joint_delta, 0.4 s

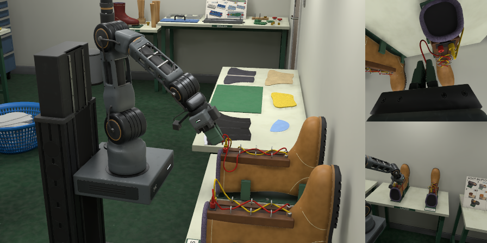R joints 26 -15 131 25 35 -43, 412 -120 214, 56 0 -83, 0 100 -1, 6. Torso joints 369. Base. Camera 668 -1458 799, -25 90 -36, 96 26 0

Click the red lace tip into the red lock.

R424471545461453584494 B500500500
